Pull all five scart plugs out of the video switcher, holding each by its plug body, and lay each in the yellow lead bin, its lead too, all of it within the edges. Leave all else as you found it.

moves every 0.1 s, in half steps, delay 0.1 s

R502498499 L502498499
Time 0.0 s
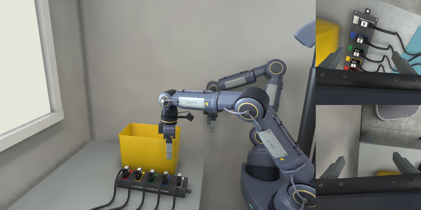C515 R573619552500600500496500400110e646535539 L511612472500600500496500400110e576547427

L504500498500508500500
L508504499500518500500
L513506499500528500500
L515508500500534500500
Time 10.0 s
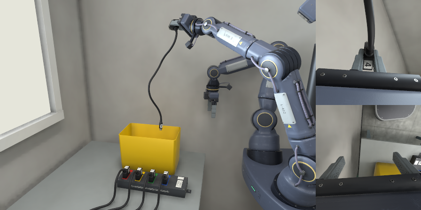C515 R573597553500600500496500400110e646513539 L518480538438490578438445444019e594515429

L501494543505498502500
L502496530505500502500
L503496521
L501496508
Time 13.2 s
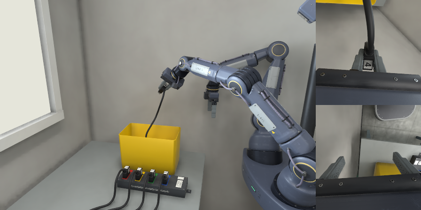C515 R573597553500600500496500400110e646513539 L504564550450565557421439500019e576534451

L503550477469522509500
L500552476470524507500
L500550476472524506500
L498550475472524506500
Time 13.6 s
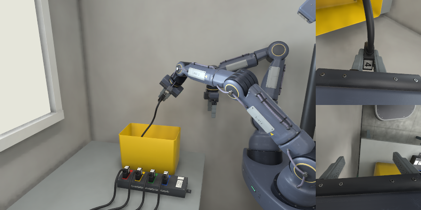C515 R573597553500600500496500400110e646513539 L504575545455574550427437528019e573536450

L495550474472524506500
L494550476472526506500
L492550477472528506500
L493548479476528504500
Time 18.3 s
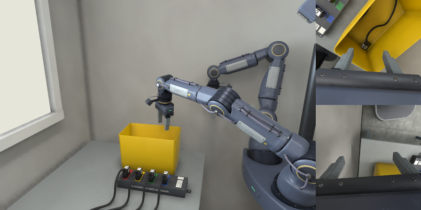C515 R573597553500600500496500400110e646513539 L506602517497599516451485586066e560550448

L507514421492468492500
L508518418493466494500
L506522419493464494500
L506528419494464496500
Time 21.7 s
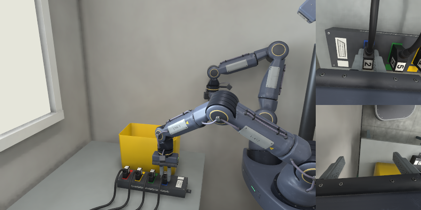C515 R573597552500600500496500400110e646513539 L507651478500600500403500525019e553550430

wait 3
L502490499501500502500
L502480499
L502468499
L502452499
L502434499
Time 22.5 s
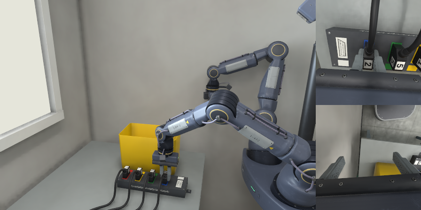C515 R573597553500600500496500400110e646513539 L507648478500600500403500525019e555547429

L502428495503500501500
L495412493510498507500
L492400491517498514500
L488392488523496518500
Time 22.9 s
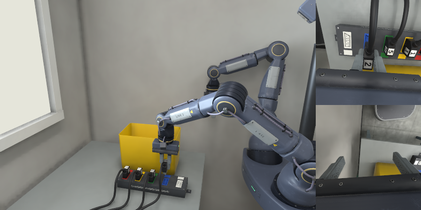C515 R573597553500600500496500400110e646513539 L506630478495600505403494524019e561537422

L489392485525496517500
L489392485525496517500
L490390482527496517500
L492394482527496517500
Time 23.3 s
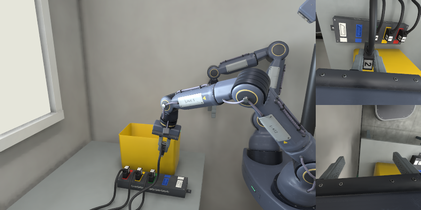C515 R573597552500600500496500400110e646513539 L504609475483596522404479519019e569529412

L494390481527496517500
L496392482524496516500
L496392482524496516500
L498392481526498515500
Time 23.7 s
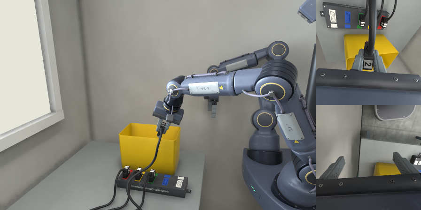C515 R573597552500600500496500400110e646513539 L502582471470586542408463509019e583521398

L499390483525498513500
L501388487525496513500
L502388490525496513500
L506386493527498512500
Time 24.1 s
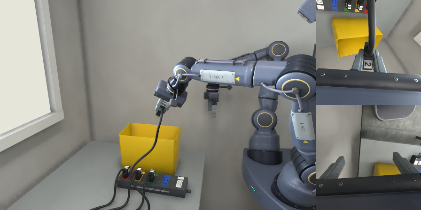C515 R573597552500600500496500400110e646513539 L502558468460572556412453498019e592519391

L507384497527498512500
L507386501525498513500
L508386508525498513500
L510386513525498513500
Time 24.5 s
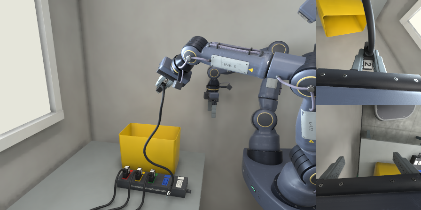C515 R573597552500600500496500400110e646513539 L503533467454556569416447487019e597517389

L513386519527498512500
L514390527525498513500
L513392536525498513500
L515400548523496512500
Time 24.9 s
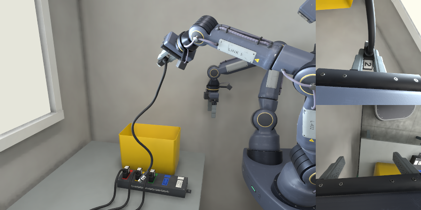C515 R573597552500600500496500400110e646513539 L505509472448537577421444475019e597516391

L517406563523496512500
L519418577520496511500
L517432584518496512500
L518446590519494513500
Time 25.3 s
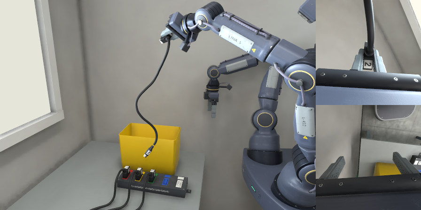C515 R573597552500600500496500400110e646513539 L508490488444520580427443463019e594515399

L522460595520494515500
L525472601520494515500
L523480601517494514500
L517488599516496511500
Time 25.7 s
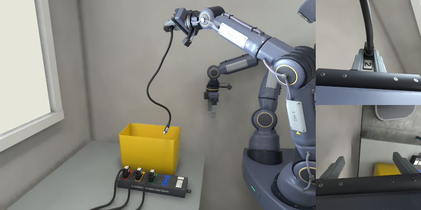C515 R573597552500600500496500400110e646513539 L512482509439503579434442452019e594514411

L517490599515496509500
L517492589511496506500
L518492582511498504500
L515494570509500505500
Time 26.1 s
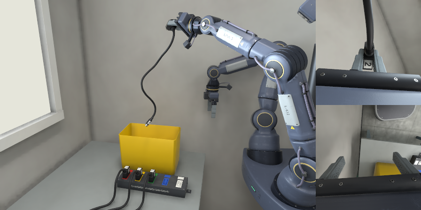C515 R573597553500600500496500400110e646513539 L516480531437492578439444445019e595515428

L511494559508500503500
L509494546507500501500
L509496540505500502500
L508496527
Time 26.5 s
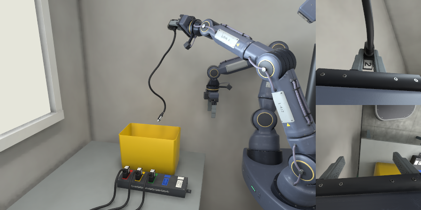C515 R573597553500600500496500400110e646513539 L518480544438487577439446442019e595517440

L505496517503500501500
L504496509
L503498501501500502500
hold
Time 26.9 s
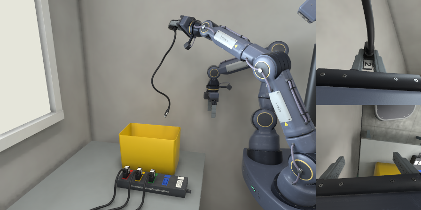C515 R573597553500600500496500400110e646513539 L518479548438485577439447441019e595519443

hold
hold
hold
L504498494
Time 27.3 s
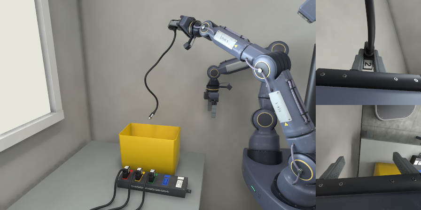C515 R573597553500600500496500400110e646513539 L518480548438485577440446441019e595519443

hold
hold
hold
hold
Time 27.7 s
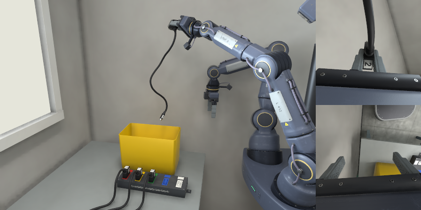C515 R573597553500600500496500400110e646513539 L518480548438485577440446441019e595518442

L499526503493500494500
L493556510484500489500
L488580516481498487500
L485598520478498484500
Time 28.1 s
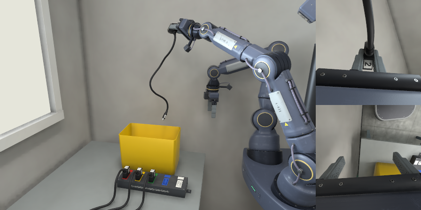C515 R573597553500600500496500400110e646513539 L517488550437494578437445445019e594519443

L483604521474500481500
L480606520474500481500
L478608514474498481500
L476610510474498481500
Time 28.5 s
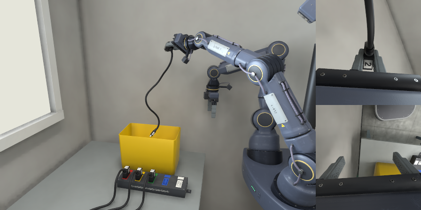C515 R573597553500600500496500400110e646513539 L512512555437518576430445455019e589523447

L473608503474500481500
L472608495474500481500
L475608487473498479500
L481606482472498482500
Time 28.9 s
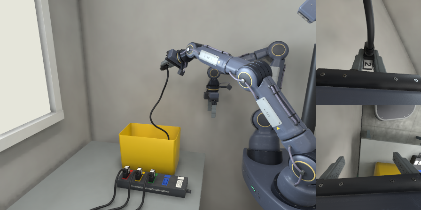C515 R573597553500600500496500400110e646513539 L505536556441542569422448465019e582530452

L493588484473506492500
L502570484470514502500
L505554482469516509500
L505548482470518511500
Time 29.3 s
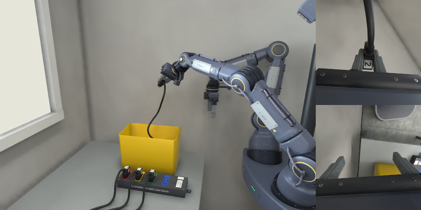C515 R573597553500600500496500400110e646513539 L503554553446557562418446479019e579532453

L507548482469520509500
L506550480469520509500
L506550478471522508500
L503550477471522508500
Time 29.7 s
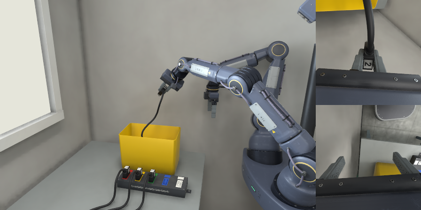C515 R573597553500600500496500400110e646513539 L504566549451568554422437507019e577534452

L500548476472522506500
L498548477472524506500
L496550476472526506500
L495550474472526506500
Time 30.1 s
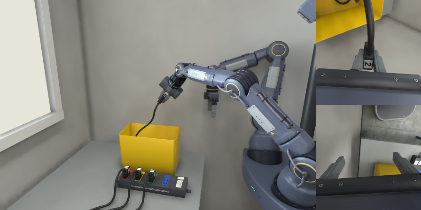C515 R573597553500600500496500400110e646513539 L503578544456576547429438534019e573537452

L494546476474524505500
L492548477474526505500
L494548481476526504500
L492550482475528502500
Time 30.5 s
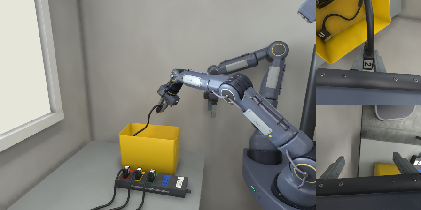C515 R573597553500600500496500400110e646513539 L501589540462584539441445559019e569542453

L493548484476528500500
L496548486479528498500
L497548488481532497500
L498550490484534498500
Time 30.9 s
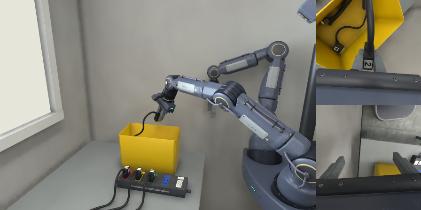C515 R573597553500600500496500400110e646513539 L500600537470590532456458579019e565550456

L503552492486534498500
L508550494487534499500
L510550493487534499500
L515550494488534497500
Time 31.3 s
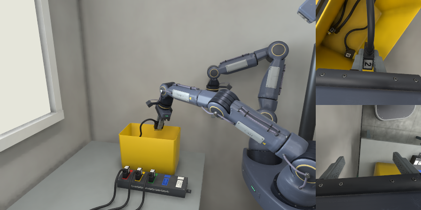C515 R573597553500600500496500400110e646513539 L500612536480594528479468592019e561558459

L519552494489534496500
L519552494492534497500
L520560491493530494500
L523570492494526492500
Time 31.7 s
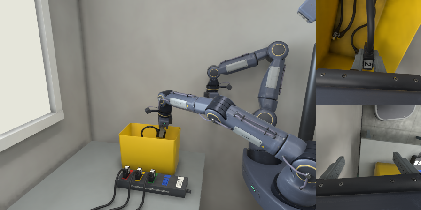C515 R573597553500600500496500400110e646513539 L503624535489596524503476597019e559564459

L525576493498516490500
L525576493500506491500
L519562494
L511538495499500498540
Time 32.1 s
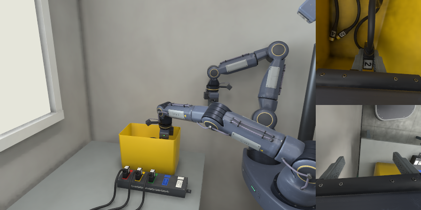C515 R573597553500600500496500400110e646513539 L508641534499597523511477597019e556570458

L505520496500498500540
L501508497500498500540
L501500497500500500540
L504498498500500500533
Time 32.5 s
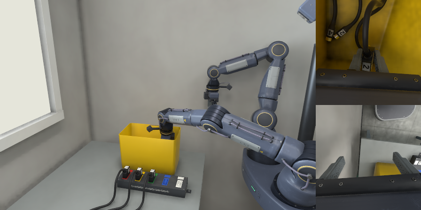C515 R573597553500600500496500400110e646513539 L509645533499597523510477597033e556571458

hold
hold
hold
hold
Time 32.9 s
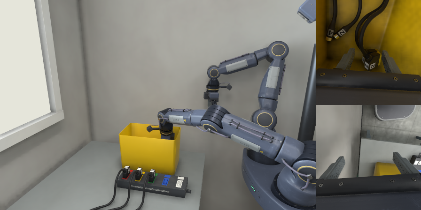C515 R573597553500600500496500400110e646513539 L509645533499597523510477597066e556571458

hold
L499464498
L497430497
L495412498500490500500
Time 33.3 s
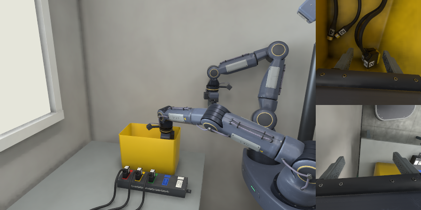C515 R573597553500600500496500400110e646513539 L509638533499597523510477597066e557568458

L493408499502480499500
L493408499502472499500
L492412492504466498500
L492414486504464498500
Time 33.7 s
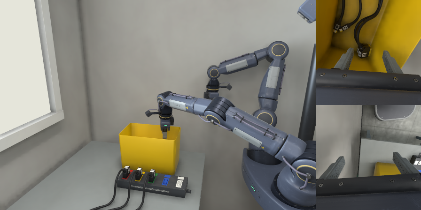C515 R573597553500600500496500400110e646513539 L507619533495597524491476597066e560561458

L489418474501462497500
L487432460499462494500
L482446444497464493500
L481468432494466492500
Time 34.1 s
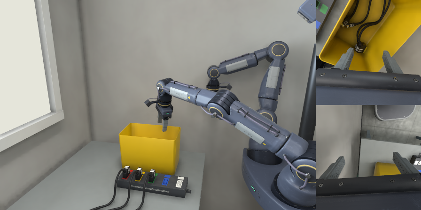C515 R573597553500600500496500400110e646513539 L503605527492597523466476591066e561556457

L484486424493466490480
L486504423490466487500
L485512421489466485500
L487520425490468487500
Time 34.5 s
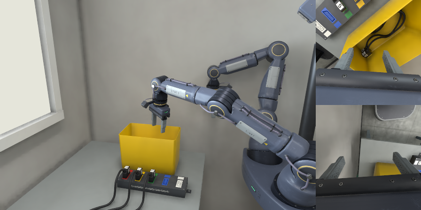C515 R573597553500600500496500400110e646513539 L499604509496599513439487578054e559552448

L486522423489466490500
L487526425490464493500
L486534428494464496500
L486544434495464498500
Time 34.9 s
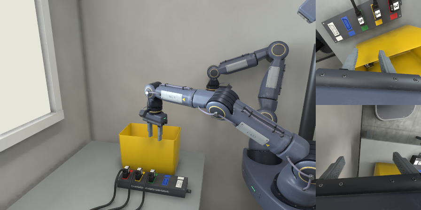C515 R573597553500600500496500400110e646513539 L495610493499600506419496559046e556550440

L489554441495464498500
L493562455495464498500e486512478
L494568466493464499500e484520488
L497564479495472498500e487520501
